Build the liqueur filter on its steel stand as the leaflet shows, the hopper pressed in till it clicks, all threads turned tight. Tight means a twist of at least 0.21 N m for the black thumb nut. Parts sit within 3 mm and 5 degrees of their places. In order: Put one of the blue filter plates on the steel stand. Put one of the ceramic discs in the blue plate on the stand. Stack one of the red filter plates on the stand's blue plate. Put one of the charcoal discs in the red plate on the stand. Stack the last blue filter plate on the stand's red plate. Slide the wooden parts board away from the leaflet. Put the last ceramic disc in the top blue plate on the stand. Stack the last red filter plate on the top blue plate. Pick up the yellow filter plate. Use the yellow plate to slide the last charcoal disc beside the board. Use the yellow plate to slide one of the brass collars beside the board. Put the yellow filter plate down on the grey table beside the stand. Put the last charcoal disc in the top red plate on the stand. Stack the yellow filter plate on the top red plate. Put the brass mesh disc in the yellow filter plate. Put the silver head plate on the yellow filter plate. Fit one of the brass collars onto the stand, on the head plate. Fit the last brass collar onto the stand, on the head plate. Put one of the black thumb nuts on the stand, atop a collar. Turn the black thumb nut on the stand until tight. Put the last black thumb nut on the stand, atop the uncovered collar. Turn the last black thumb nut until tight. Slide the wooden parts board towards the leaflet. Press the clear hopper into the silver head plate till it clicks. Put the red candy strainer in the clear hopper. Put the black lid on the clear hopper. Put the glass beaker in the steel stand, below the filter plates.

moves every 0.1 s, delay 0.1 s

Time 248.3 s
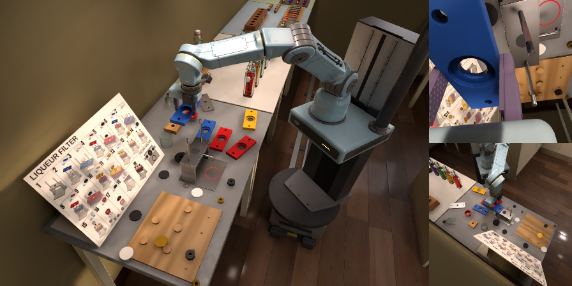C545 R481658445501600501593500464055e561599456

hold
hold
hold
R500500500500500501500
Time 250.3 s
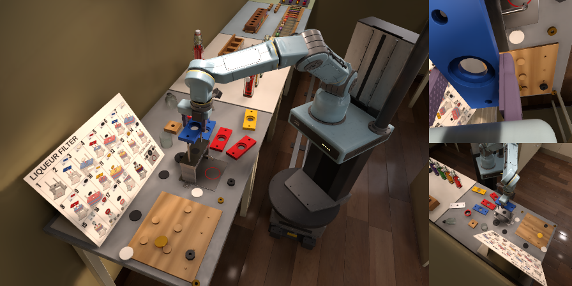C545 R490661427500600499594500465055e568599447

R500526500
R500537500
R500542500
R500541501
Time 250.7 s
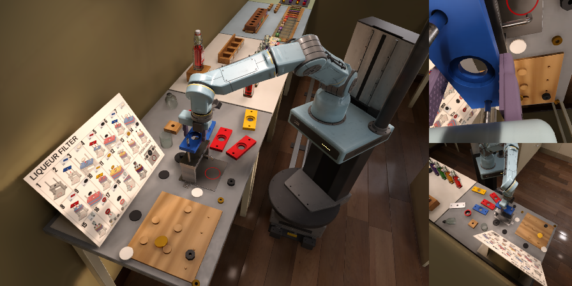C545 R490674427500600499594500465055e567602445

R500532501
R500520500
R501510500500500500510
R500503500500500500509
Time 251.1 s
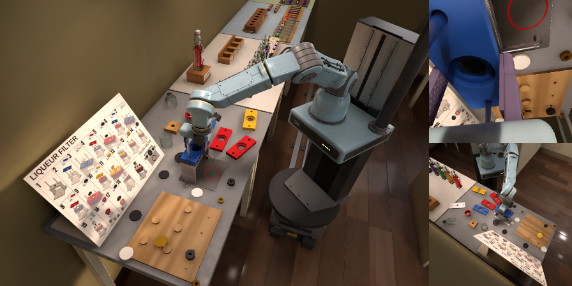C545 R490687427500600499594500465055e565607443

hold
hold
hold
hold
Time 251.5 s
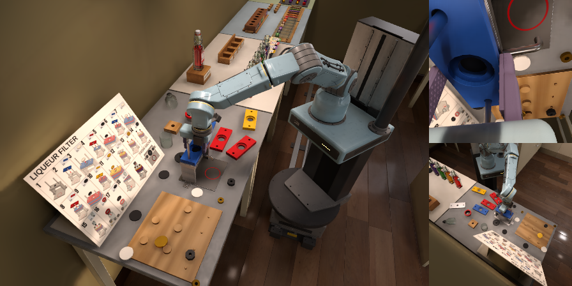C545 R490687427500600499594500465063e565608443

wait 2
R501500500
R502500500e504500496
R502494499
R502484499
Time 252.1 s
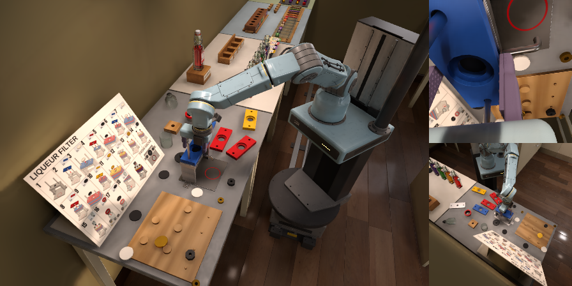C545 R490687427500600499594500465064e565608442

R501470499
R502456498
R510458490501499500500
R524470479503498500500
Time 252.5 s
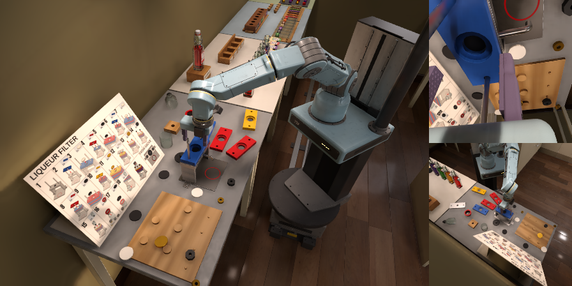C545 R491677427500600499594500465064e568602444

R530489467504496499500e524496482
R525504459505495499500
R509512461505495499487
R492514467505496499500
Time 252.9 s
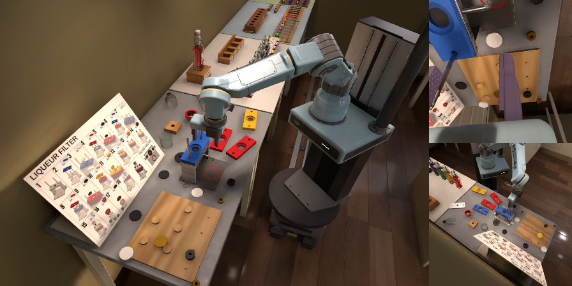C545 R501668414500600505595501469064e577600438

R480513474504496499500
R479521479504496498500
R480535485504496498500
R483548494504495498500
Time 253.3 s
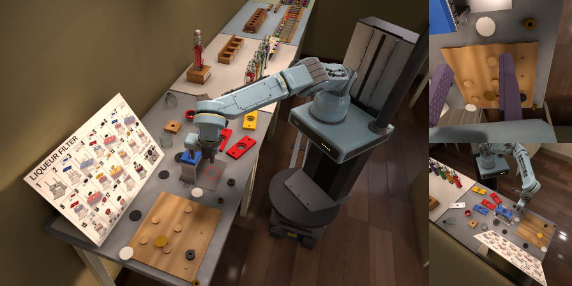C545 R496674402502599512597501476051e567617434

R490552502505494498500
R497546506504495499500
R499534506503497499500
R501520504502498500500
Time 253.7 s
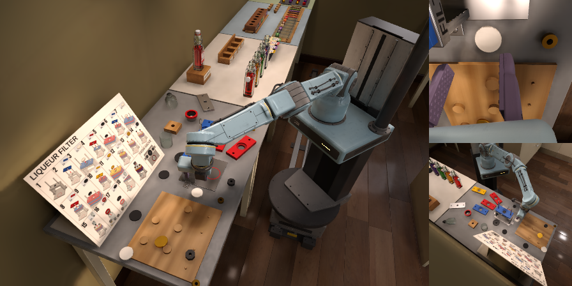C545 R491693401503598518598500483051e559634433

R500509502
R501501500500500500500
hold
hold
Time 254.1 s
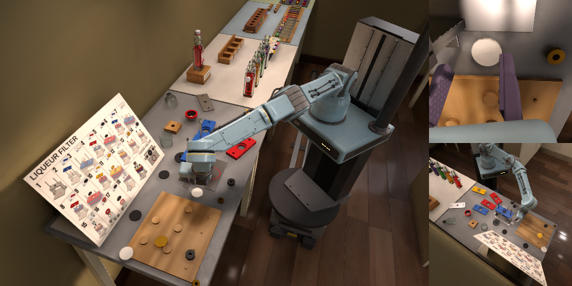C545 R491700403503598521599500485051e559637432

R499505499500497500500
R499511499500493500500
R499520499500488500500
R499524499500485500500e504508495
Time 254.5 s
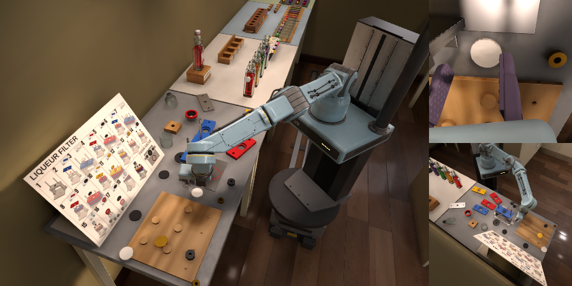C545 R491703402502598521599500490051e559638432

R499521500500489500500e502509495
R499513500500495500500
R500505501
hold
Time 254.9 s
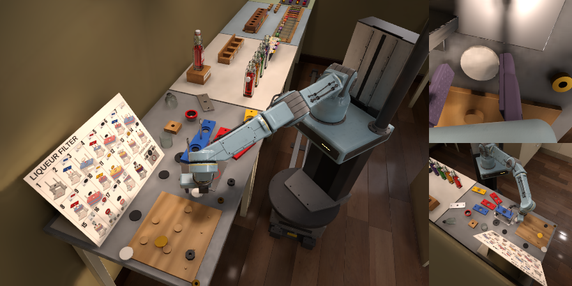C545 R491711402499598521600500505051e560641431

R500500500
R500500500500500500485
hold
hold
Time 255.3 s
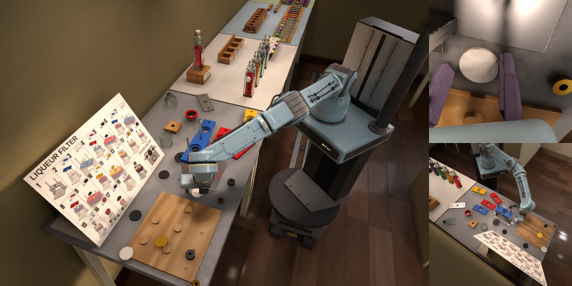C545 R491712402499598521600500505049e560641431

hold
R500498499
R500490498500500500496
R500479497500501500500
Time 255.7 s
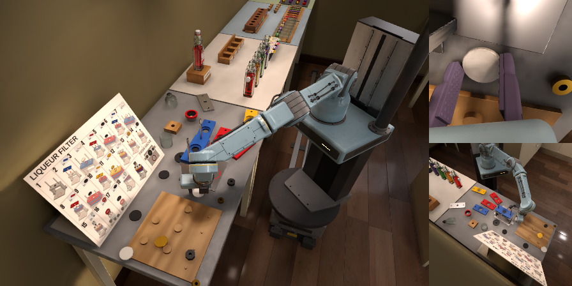C545 R491711402499598521600500506040e560641431

R501464494500502500500
R501452492500503500500
R503447492500504500500
R505447494500504500500
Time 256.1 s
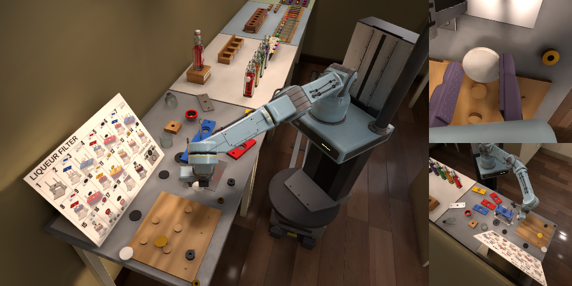C545 R491697400499598521600500503040e560636432

R508448498500504500500
R511451503500504500500
R514463510500503499500
R516476516500502499500e526462497
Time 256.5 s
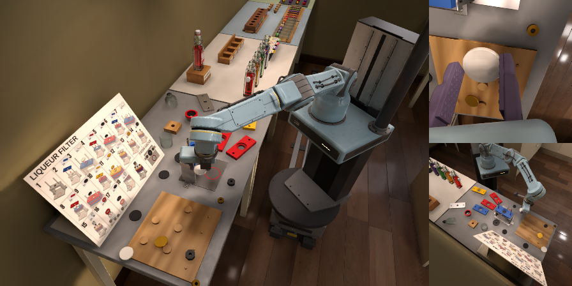C545 R494674399500598521600501497040e562626434

R517482520500502500500
R515485531500503500500
R509488543500504500500
R493491547501504500500
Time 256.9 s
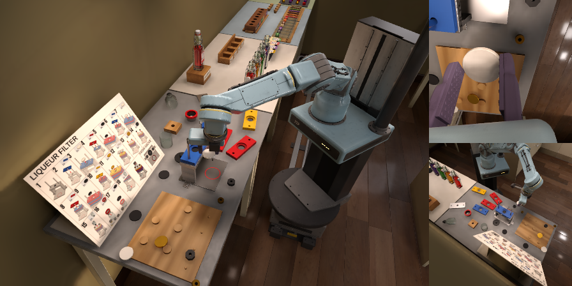C545 R501666406501598520600500494040e573608434

R477493542501503500500
R469507536500503500500
R471522530500503500500
R482528518500503500500e483518502
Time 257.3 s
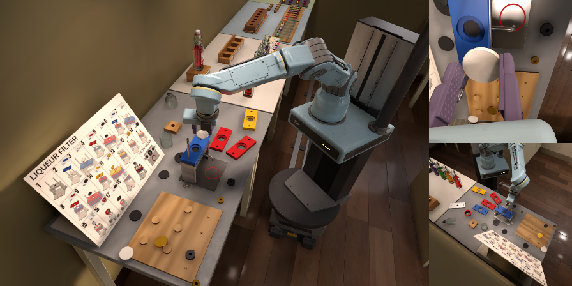C545 R494664427503598520599500488040e569604442

R493525506
R499515501
hold
hold
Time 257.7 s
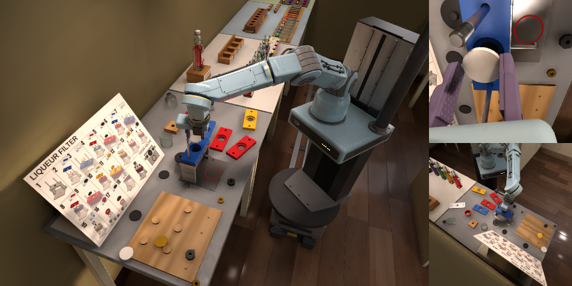C545 R489674432503598520599500485040e565609442

hold
R500505498501500500500
R500511497
R500517496501500500500
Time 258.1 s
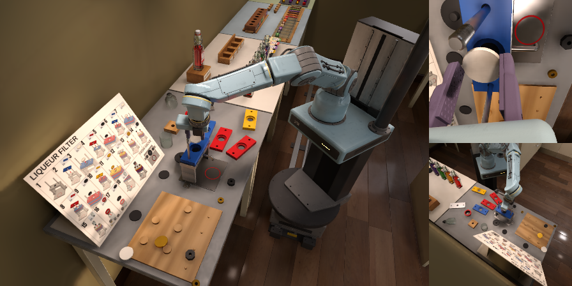C545 R489675431503598521599500485040e564610441

R499520496501500501500
R499518497
R500511499501500500510
R500505500500500500508
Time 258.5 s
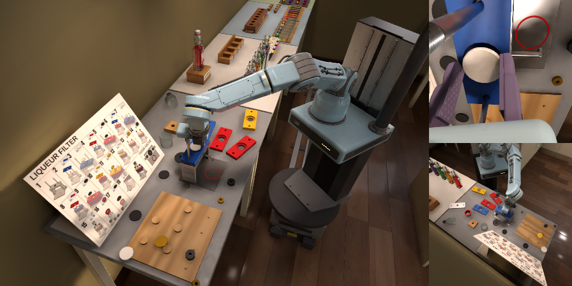C545 R488683430502597522599501485040e564614439

R500502500500500500500
hold
hold
R501500500
R502499499
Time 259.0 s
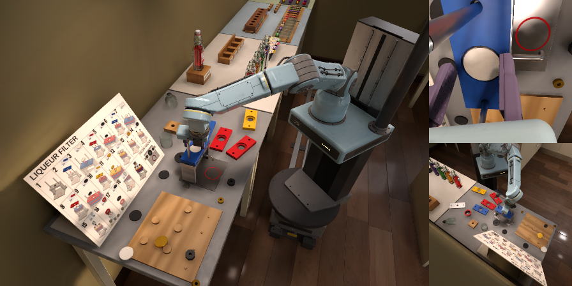C545 R488684430503597523599501485048e563614439

R502499499
hold
hold
hold
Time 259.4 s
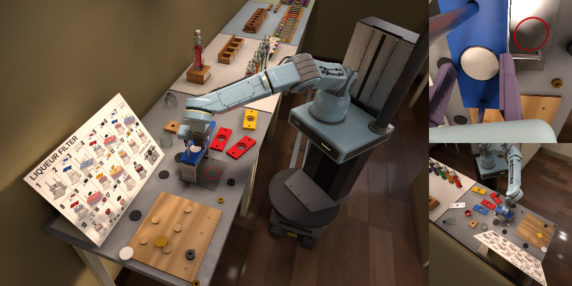C545 R489684430503597523599501485048e564614439

R500491500
R500481500
R503472499499501500500
R508469497498502500500
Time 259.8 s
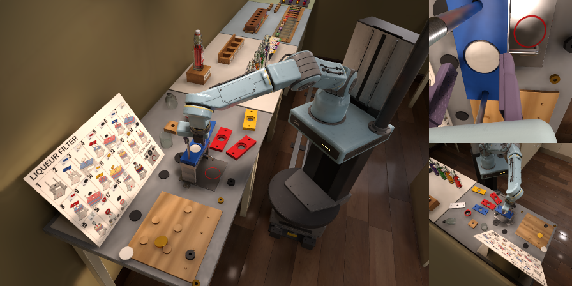C545 R489678430503597522599501485048e564612440

R523482499498502501500e524476496
R537500501498502501500e535472491
R546510502497503501500e539470492
R548513505496504501500e539471496
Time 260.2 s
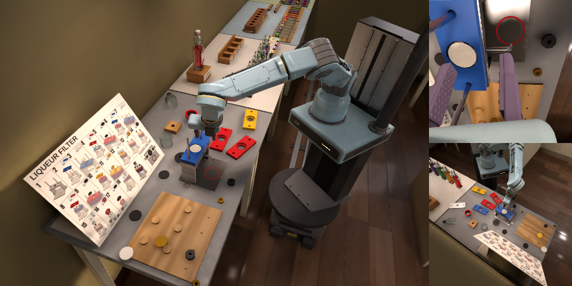C545 R501673429502598519598501481048e574602439

R548515509496503501500e535475499
R545518514497503501500
R538520524497504501500
R528522534496504501519
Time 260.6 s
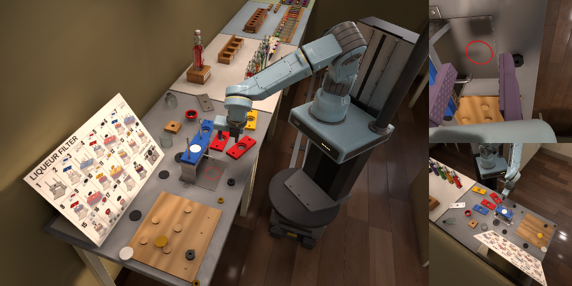C545 R519679433501599514597502477048e589591439

R517522541496503500500
R508522546497503500500
R500520547496503500500e480496519
R495518547496503501500
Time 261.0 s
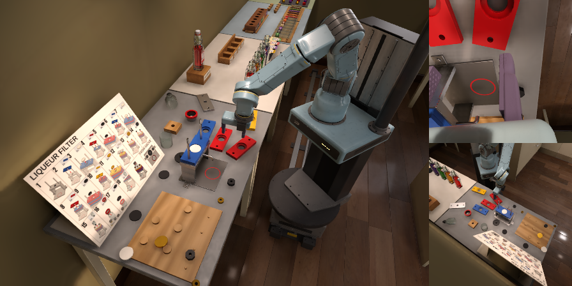C545 R527690453501600507596501471067e588585446

R491518548496504501500
R489517547496504500500
R490513538497503500500
R492509528498502501500
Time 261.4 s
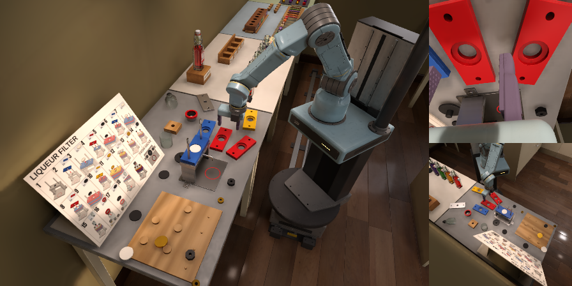C545 R523698473501600501594500466067e576585457

R496505515
R498502505
hold
R500499500
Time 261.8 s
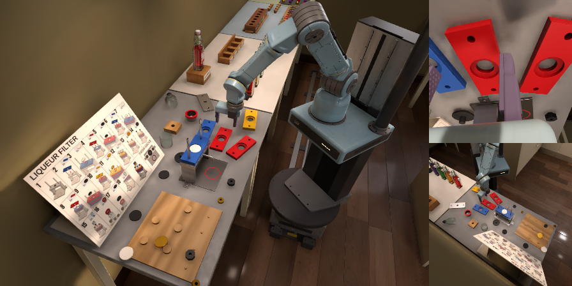C545 R521699479500600500594500465067e570586463

R500500500
R497504494
R492509486e496512487
R490517482500500499500
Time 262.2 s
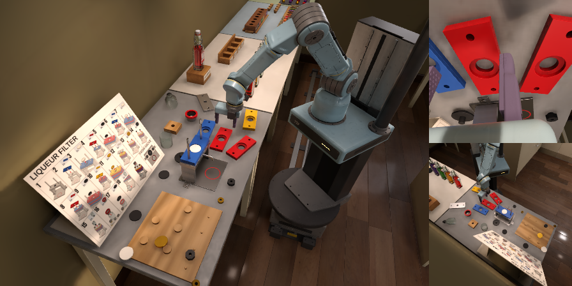C545 R520700478500600500593500464067e570586462

R490526482
R492527488
R496521494
R500511499
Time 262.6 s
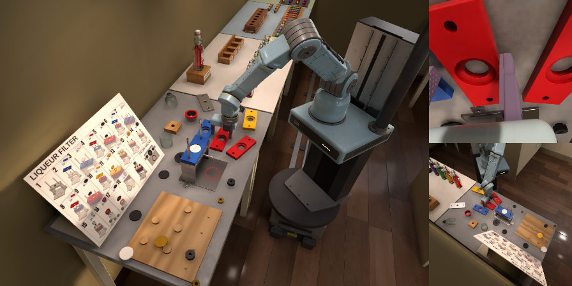C545 R516711471501600500593499465067e565595456

hold
hold
R500500500501500500482
R500500500
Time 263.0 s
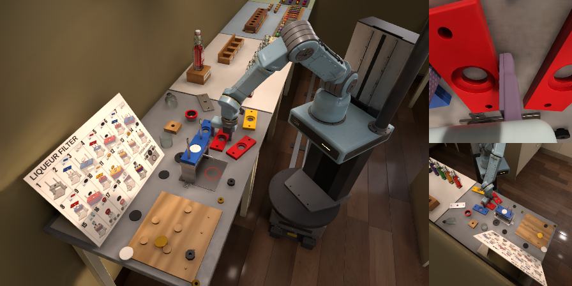C545 R516712471501600500593500464067e563597456

R500500500500500500500
hold
hold
hold
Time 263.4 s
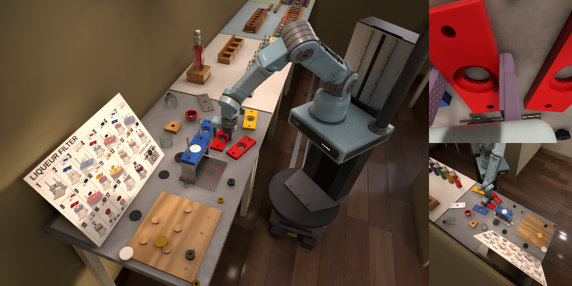C545 R516713471501600501593500464056e563597456

hold
R500493500500500500490
R500484500
R500470500
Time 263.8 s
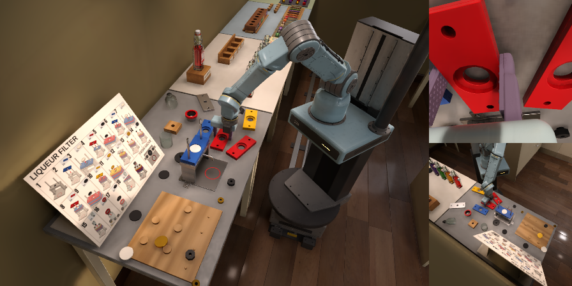C545 R516710471501600500593500464055e564596456

R499458499e523477501
R499451498e526476501
R498449496e527476504
R497450495500500500500e524479506
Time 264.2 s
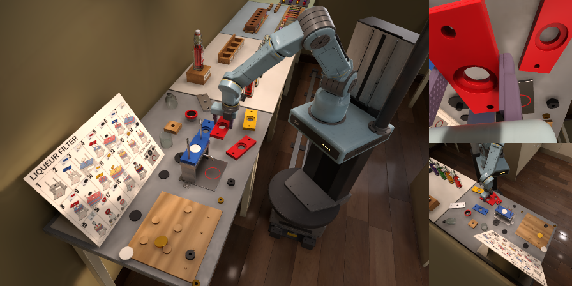C545 R516692470500600500593500464055e573587457

R495450494e522481507
R494450491e519484507
R492451488e517487506
R489455484e511492503
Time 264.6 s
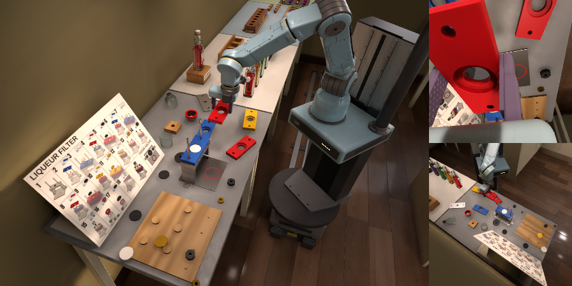C545 R514673467500600500593500464055e583578460

R486457478e506497500
R481465471e498505494
R477475465
R473488460
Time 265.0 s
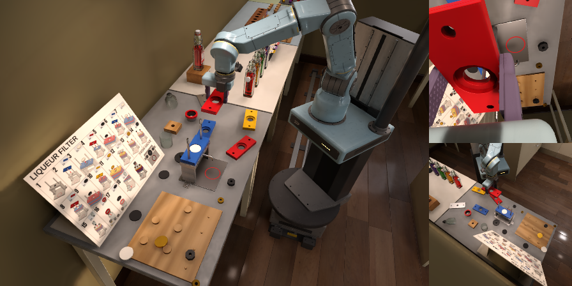C545 R507653456500600501594500465055e585577460

R472498458
R473505458
R473509458499500501500
R478512467
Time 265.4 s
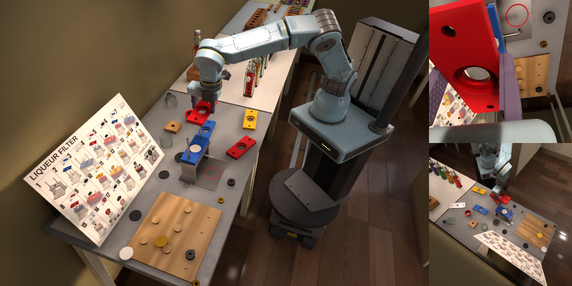C545 R496652438501600501594500465055e576587453

R487513480e487521488
R494509491e495512492
Re498504497
hold
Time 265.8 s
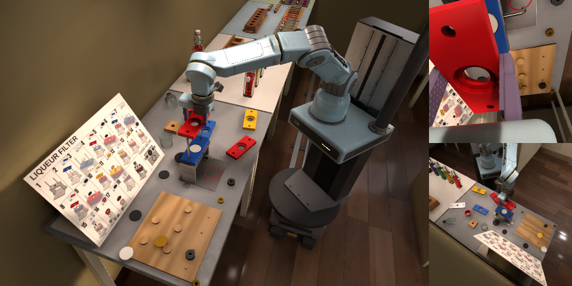C545 R491657430500600500594500465055e570597448

hold
R500505500501500501500
R500510500
R500511499501500500500
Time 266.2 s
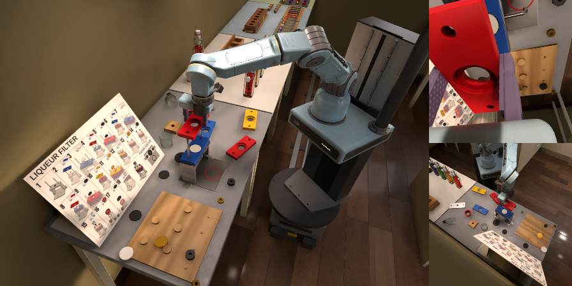C545 R491658430499600501594501465055e570597447

R500509500
hold
R500501500
hold
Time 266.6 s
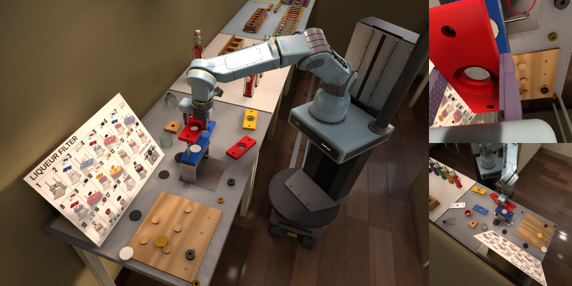C545 R491662430500600501594501465055e570598446

hold
R500508500
R500517500
R500528500
R501536500
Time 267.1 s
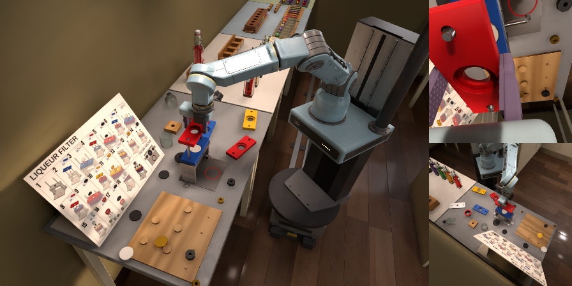C545 R491666430499600501594501465056e569599446

R500540501
R500535501
R501522501
R501512501500500500510
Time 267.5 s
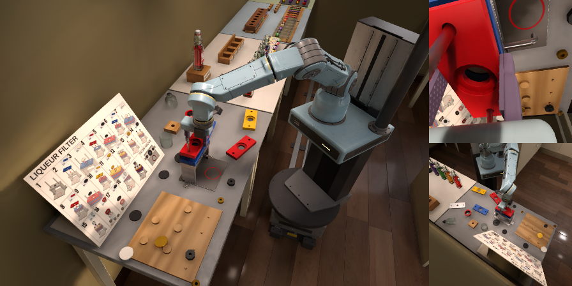C545 R491682430500600501594500465055e567604443

R500505501500500500508
hold
hold
hold
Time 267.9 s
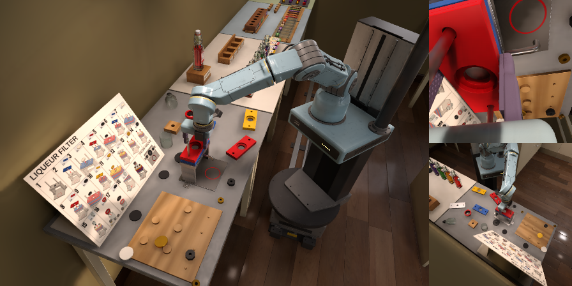C545 R491684430500600501594501465064e566605443

R501499499
R503498499
R502491499e505497498
R501482500
R500471499
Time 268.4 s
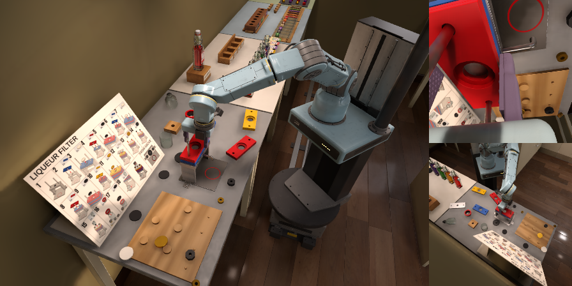C545 R491681430500600501594501465064e568605442

R500461500
R500456501
R500455500
R499463500
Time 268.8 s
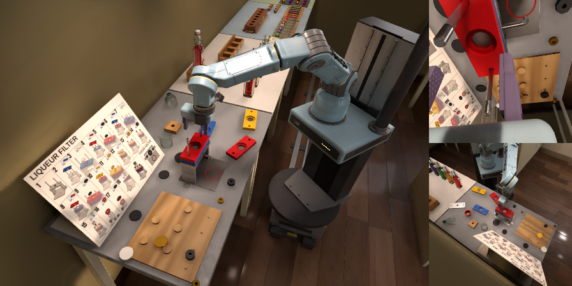C545 R492664430500600501594501465064e570599446

R500475500e502496503
R500489500
R500497499
hold
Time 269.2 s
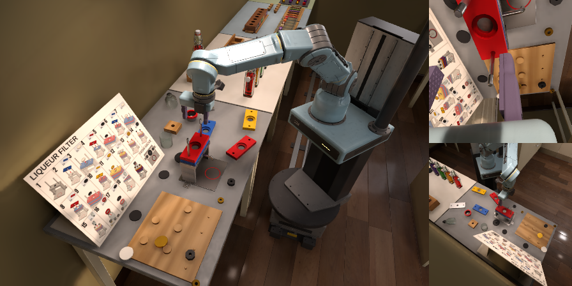C545 R492655430500600501594501465064e571596448

R500500500
hold
R500500500e498496505
Re496493511
Re495493514
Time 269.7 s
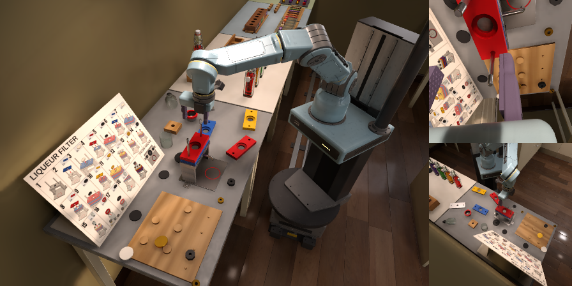C545 R492655430500600501594501465064e570595449

R500501500e495494514
Re495494514
Re495494514
Re495495513
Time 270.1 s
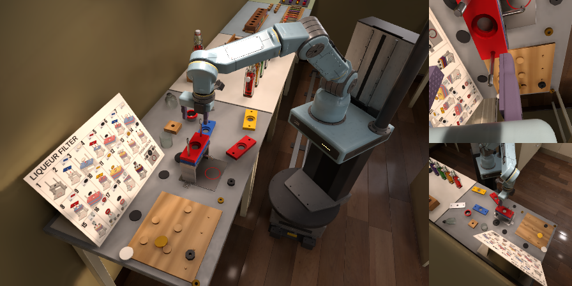C545 R491655430500600501594501465064e568593455

Re494496514
Re494497514
Re494498513
Re494498513
